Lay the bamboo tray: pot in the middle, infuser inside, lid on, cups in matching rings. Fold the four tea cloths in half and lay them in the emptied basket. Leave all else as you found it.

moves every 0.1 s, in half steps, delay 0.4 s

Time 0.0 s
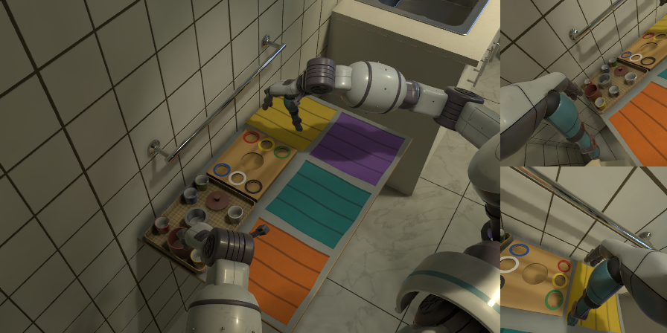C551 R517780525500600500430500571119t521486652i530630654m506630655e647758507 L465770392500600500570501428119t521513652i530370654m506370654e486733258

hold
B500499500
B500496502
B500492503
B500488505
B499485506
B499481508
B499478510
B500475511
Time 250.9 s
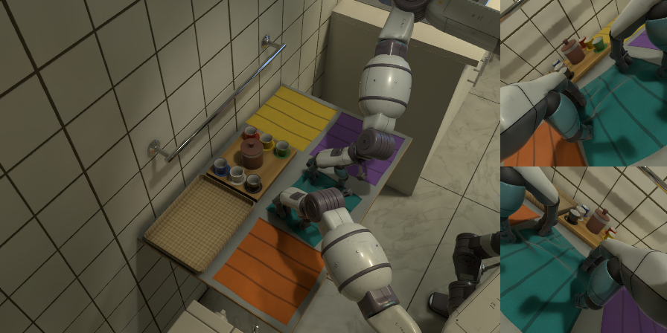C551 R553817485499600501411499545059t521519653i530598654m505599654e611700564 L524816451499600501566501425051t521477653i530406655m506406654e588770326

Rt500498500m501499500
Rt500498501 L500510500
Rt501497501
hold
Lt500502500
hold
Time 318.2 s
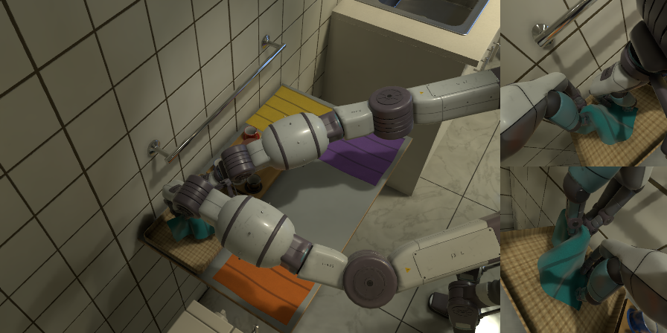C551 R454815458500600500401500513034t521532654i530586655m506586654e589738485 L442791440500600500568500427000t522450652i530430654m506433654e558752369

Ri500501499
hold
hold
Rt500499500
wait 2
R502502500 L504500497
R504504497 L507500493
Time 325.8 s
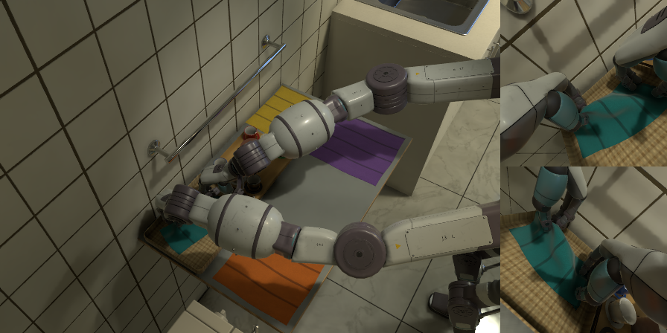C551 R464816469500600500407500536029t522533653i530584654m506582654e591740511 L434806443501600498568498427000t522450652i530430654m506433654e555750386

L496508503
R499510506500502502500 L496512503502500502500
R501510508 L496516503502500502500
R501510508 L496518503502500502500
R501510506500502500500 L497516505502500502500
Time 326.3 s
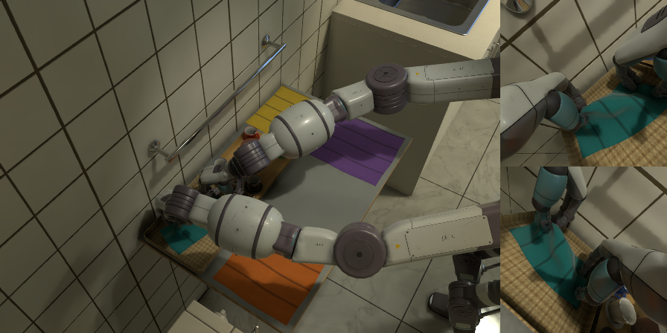C551 R464816469500600500407500536029t522533653i530584654m506582654e591740511 L434807443501600499568498427000t522450652i530430654m506433654e555750386

L496514503502500502500
R499508504 L496512501502500502500
R499508506502500500500 L498510500
L498506500m500503498
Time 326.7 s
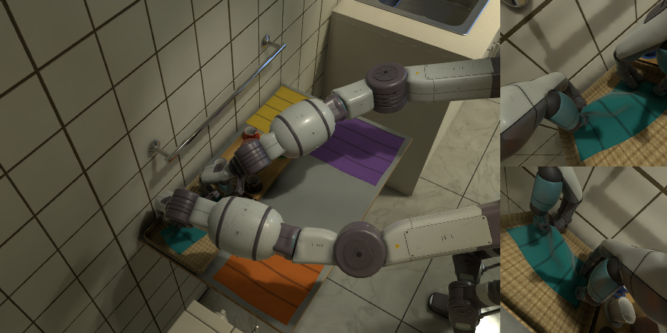C551 R464816470500600500407500537029t523534653i530584654m506582654e591740512 L434809444500600500568500427000t522450652i530430654m506433654e555751387

L496504501502500502500t501493498i500505498m500501499
L496502503t501500500i500501500m500498500
L496502501502500502500t500508501i500495500m500493500
L494500503503500504500t500506501i500498500m500496500
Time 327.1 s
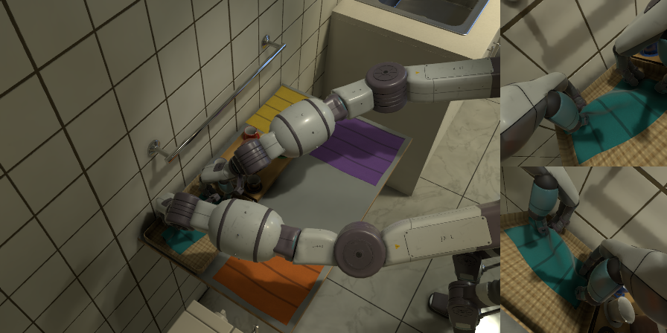C551 R464816470500600500407500538029t523534653i530584654m506582654e591740512 L433812444499600502568502427000t522450652i530430654m506433654e556752387

L496502503503500504500t499509501i500495501m500494501
L496502503503500504500t500503501i500498501m500498501
L496502501t500505500i500495500m500495500
L496502503502500502500t500501500i500499500m500499500
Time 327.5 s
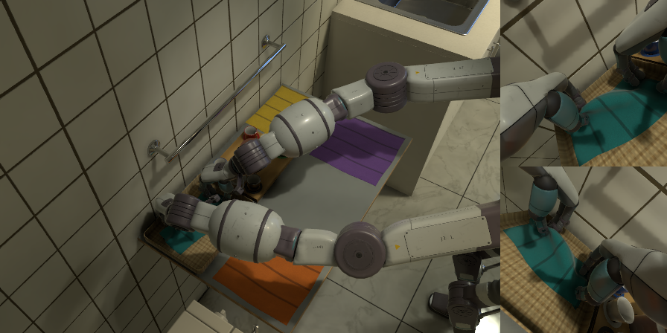C551 R464816471500600500407500538029t523534653i530584654m506582654e591740512 L433812444498600503568504427001t522452652i530430654m506430654e556753387

L497502505504500501500t500504500i500496500m500496500
L496502503504500501500t500501500i500499500m500499500
L496502503503500504500t500504500i500496500m500495500
L494502503503500504500t500507500i500493500m500493500
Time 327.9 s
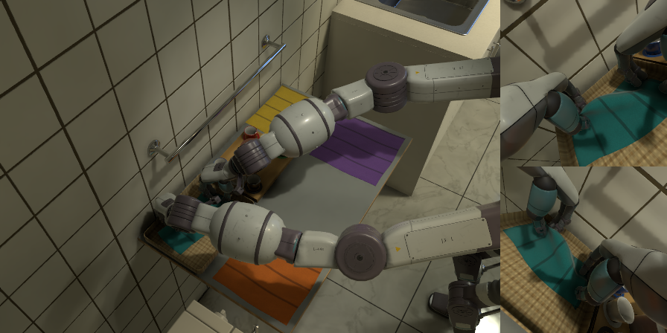C551 R464816471500600500407500538029t523534653i530584654m506582654e591740512 L432812445495600505568506427014t521459653i530425655m506425655e556754387

L496504501t500507500i500493500m500493500
L498502500
hold
hold
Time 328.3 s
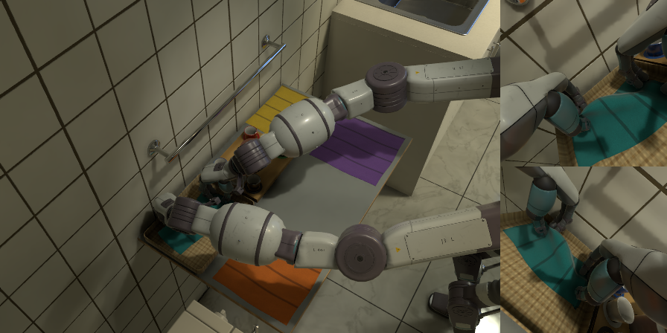C551 R464816471500600500407500538029t523534653i530584654m506582654e591740513 L431812445494600507568510427020t521462653i530422655m506422654e557755386

R500502500 L498494500502500502500
R500492500 L498484500
R502476500 L499472496505500503500e504500471
R504462497 L503462495505500505500
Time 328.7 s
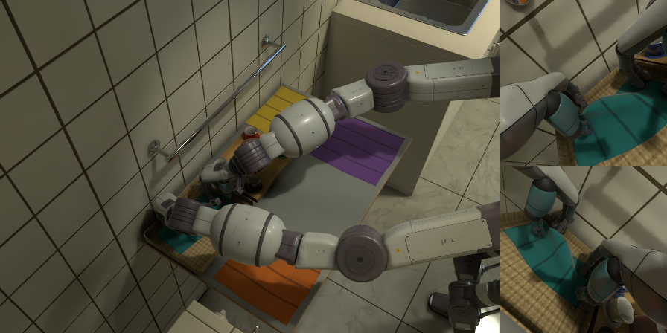C551 R464816471500600500407500538029t522534653i530584654m506582654e591740513 L431812446493599508568511427033t521469653i530415655m506415654e557755386

R509456495500498502500t500496500i500502500m500503500 L506458489
R513456492503500504500 L510456486
R515460490503500504500 L513460482500500498500
R516464487 L517468477
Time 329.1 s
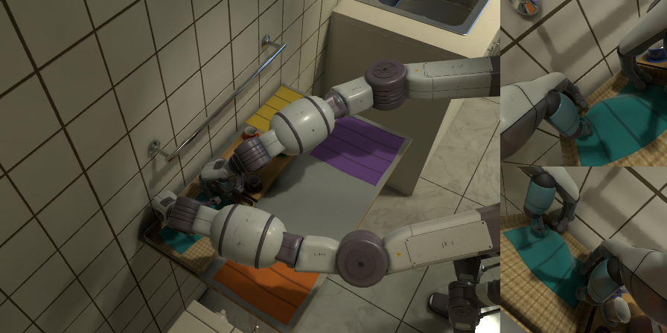C551 R465813471500600500407500538029t522534653i530584654m506582654e591739514 L430808445491599510568514428033t521469653i530415655m506415654e557755383

R518472487500500502500 L522478470497500496500
R520482485500500502500t500498500i500502500m500503500 L527486466497498496500t500501500i500499500m500499500
R522488483e504502514 L529488465497498496500t500503500i500497500m500497500
R520486485500500500500 L529490463497500496500t500501500i500499500m500499500
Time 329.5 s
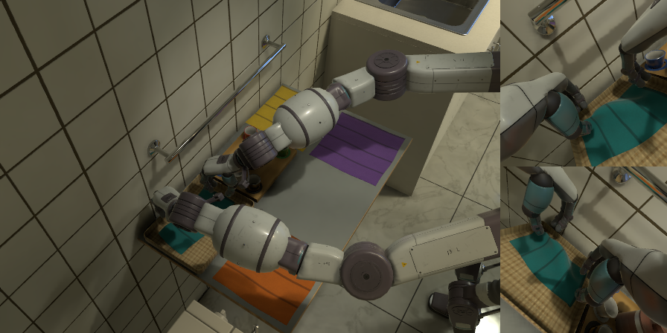C551 R467803469497600502407497537035t521530653i530586654m506585654e591734519 L433798442490599510568514428033t521469653i530415655m506415654e558755375

R520488483500500502500t500496500i500504500m500504500 L529492465497500496500t500504500i500497500m500497500
R520486485t500497500i500503500m500502500 L527490466497500496500t500502500i500499500m500499500
R520488485t500494500i500505500m500505500 L528492468497500496500t500505500i500496500m500496500
R516488487502500500500t500498500i500502500m500502500 L524492468497500496500t500501500i500499500m500499500e512494460
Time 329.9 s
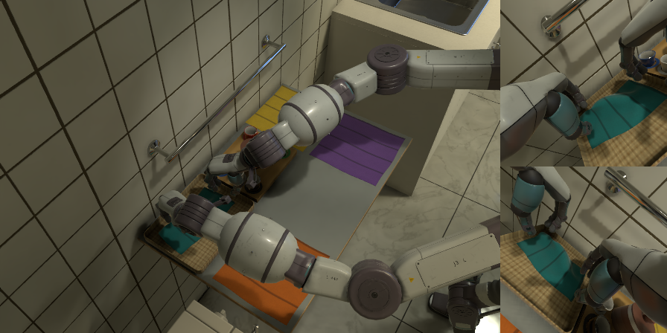C551 R472799466495600502407495537039t521529653i530588654m506588654e592732524 L439795435492599508569512428036t521470653i530413655m506413654e561757365

R514492488t500495500i500504500m500505500 L520494475t501504500i500496500m500496500
R511494490t500498500i500502500m500502500 L517496479499498496500t501501500i500499500m500499500
R507496495500500500500t500495500i500505500m500505500 L512498486t500504500i500496500m500496500
R505496495t500495500i500505500m500505500 L507498493t500507500i500494500m500493500
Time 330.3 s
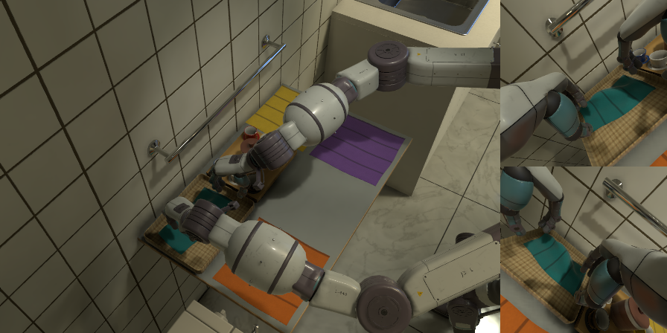C551 R476796463494600502407494537047t521524653i530592654m506592654e593731526 L445793428493600506569509428043t521474653i530411655m506411654e564758356

Lt500508500i500492500m500492500
L500500498m500495500
hold
hold
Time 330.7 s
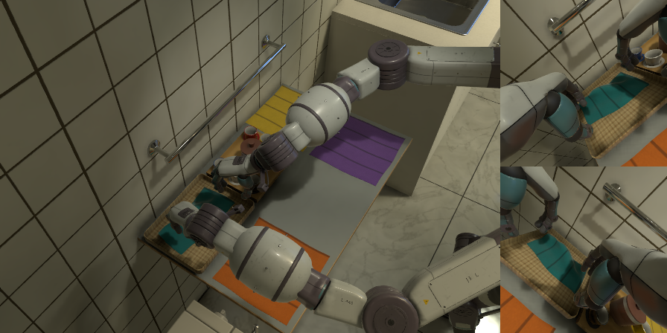C551 R478795461494600503407493537055t521520653i530596654m506596654e593731527 L449792424495600505570507429048t521476653i530407655m506407655e566758349

hold
hold
hold
L502498500
hold
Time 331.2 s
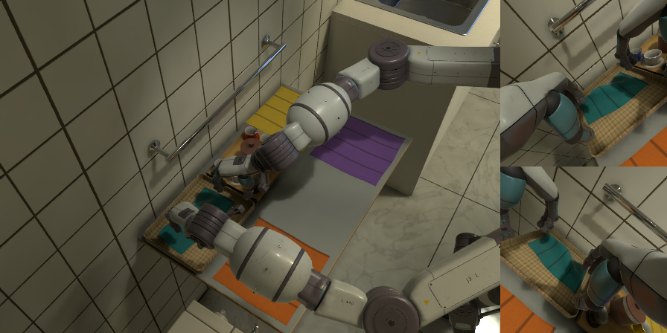C551 R478795461494600503407493537062t521517653i530599654m506599654e593730527 L449792423495600505570507429062t521483653i530401655m506401655e566758349

L500500498
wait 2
L499504506t500499500i500501500m500501500
L499508510498500498500
L499514518
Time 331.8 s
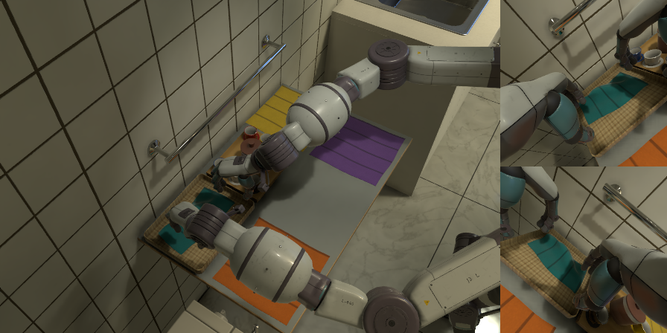C551 R478795461494600503407493537062t521517653i530599654m506599654e593730527 L449792423495600505570507429062t521483653i530401655m506401655e567758349

L497518523498502498500
L498522527498502498500
L498522527495500497500
L498524529
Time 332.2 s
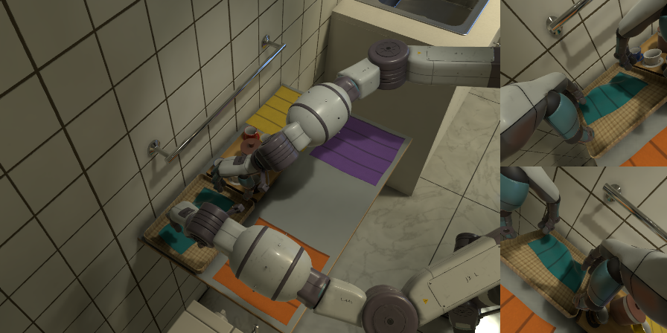C551 R478795460494600503407493537062t521517653i530599654m506599654e593730527 L449793424496600504570506429061t521483653i530401655m506402655e566758350

L498524531498500498500
L496524527496500499500
L496522527495500497500
L494522525
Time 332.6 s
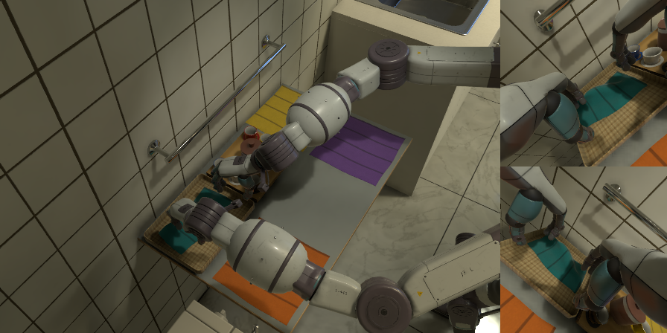C551 R478795460494600503407493537062t521517653i530599654m506599654e593730527 L448798430498600502569503428060t521482653i530401655m506402655e564758355

L491526524498500498500
L489528522498500498500
L487526520498500498500
L485524520
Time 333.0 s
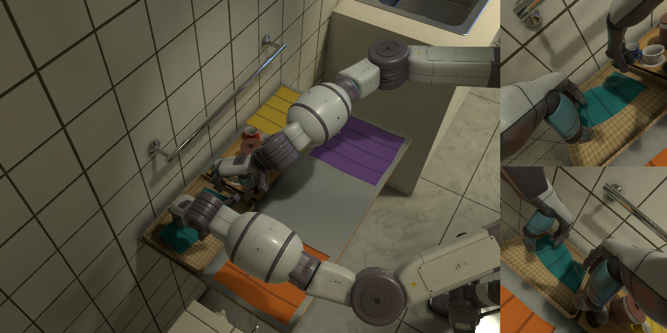C551 R478795461494600503407493537062t521517653i530599654m506599654e593730527 L447803436500600500570500428060t521482653i530401655m506402655e563759362

L483522519498500500500
L482520517498500500500
L482520517
L484516515
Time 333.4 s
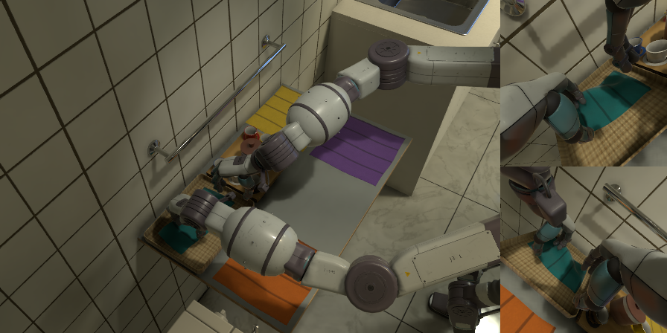C551 R478795461494600503407493537062t521517653i530599654m506599654e593730527 L445809440502600498569497428060t521482653i530401655m506402655e561759369

L486510512
L489506508
L495504505m500499500
L498504502
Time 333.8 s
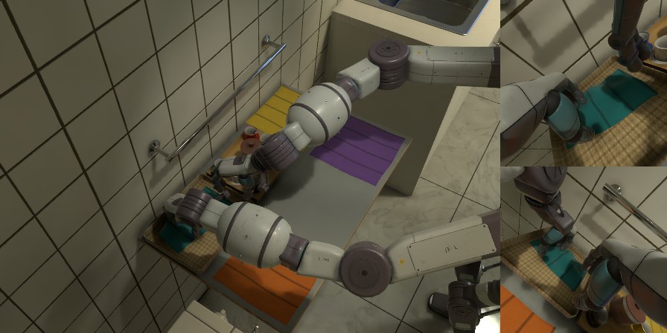C551 R478795461494600503407493537062t521517653i530599654m506599654e593730527 L441813444502600498569497428060t521482653i530402655m506402654e559758378

hold
Lm500497501
hold
L500502500t500501500i500499500m500496501
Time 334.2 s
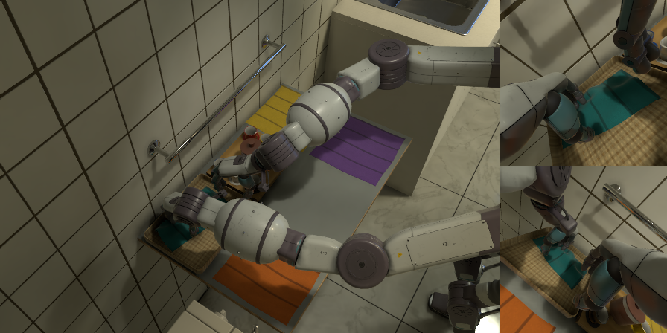C551 R479795460494600503407493537062t521517653i530599654m506599654e593730527 L439814445502600498569497428059t521482653i530402655m506403654e558756382

L500496498m500496501
L499486496500500500500i500498500
L499474492502500502500i500499500m500497500
L498464488505500503500m500500499
L497460478505500503500m500502499
L498464470m500502500
L499468466504500501500
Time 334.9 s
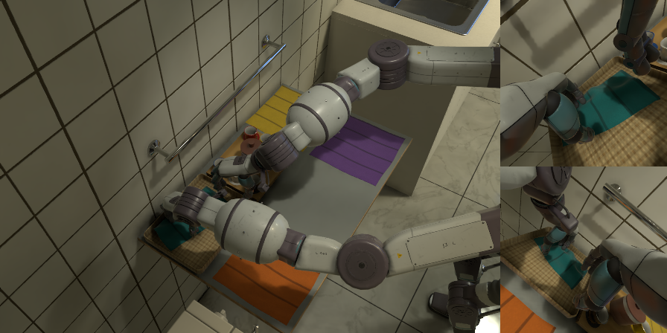C551 R478795461494600503407493537062t521517653i530599654m506599654e593730527 L439812445502600498569497428062t521483653i530401655m506399655e558756382

L499472466e505490463
L504478461502500502500
L510482458
L516492455
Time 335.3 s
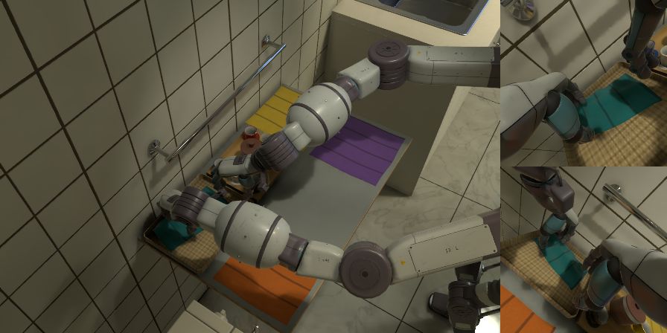C551 R478795460494600503407493537062t521517653i530599654m506599654e593730527 L438804441499600500569501428062t521483653i530401655m506400654e558755376

L516490455502500500500
L516494459
L514496461502500500500
L514494470
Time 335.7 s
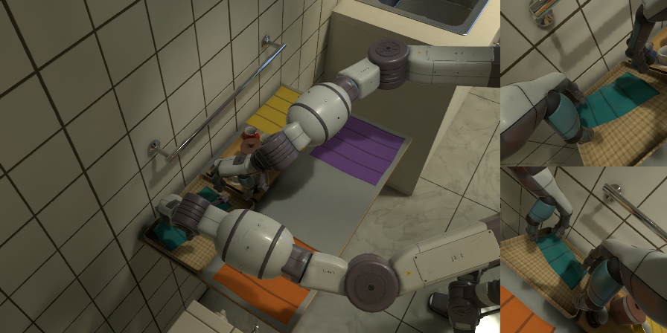C551 R478795461494600503407493537062t521517653i530599654m506600654e593730527 L440800433498600502569503428062t521483653i530401655m506400655e560755367

L511496476500500500500
L506496483
L502498490
L501500496
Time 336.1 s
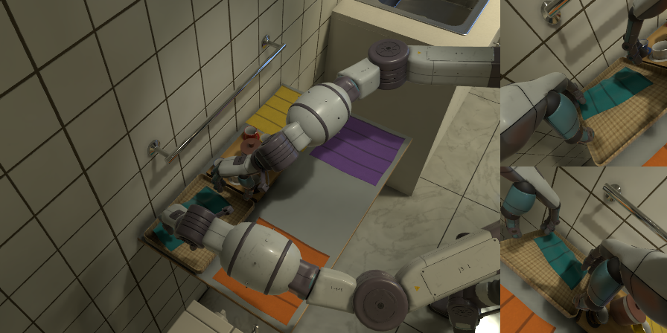C551 R478795460494600503407493537062t521517653i530599654m506600654e593730527 L443798424497600503569504428062t521483653i530401655m506400655e563757357

hold
hold
L497502505t500499500i500501500m500501500
L492506511500502500500t500495500i500503500m500502500
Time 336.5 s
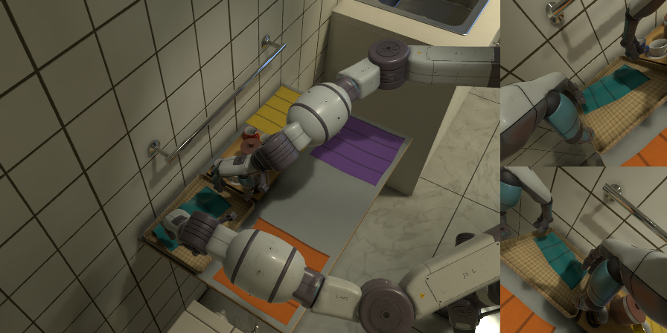C551 R478795460494600503407493537062t521517653i530599654m506600654e593730527 L445797420497600503569504428062t521483653i530401655m506400655e565757353

L487510518500504500500t500499500i500501500
L481512525500504500500t500496500i500504500m500504500
L478514528500504500500t500499500i500501500m500501500
L478516530500504500500t500496500i500503500m500501500
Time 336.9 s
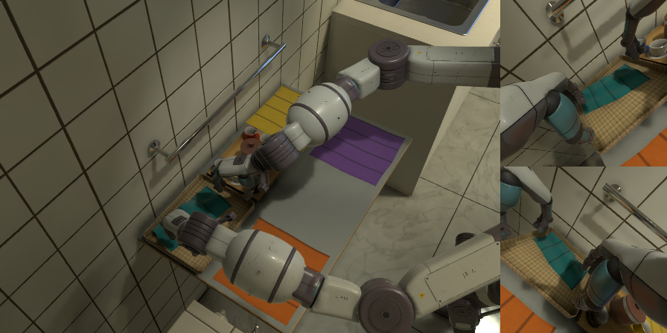C551 R478795460494600503407493537062t521517653i530599654m506600654e593730527 L444797420497600503569504428062t521483653i530401655m506401655e565757354

L478514530498506500500t500499500m500502500
L478514530498506500500t500497500i500505500m500505500
L478516530498504500500t500496500i500505500m500505500
L480520527498504500500i500505500m500505500
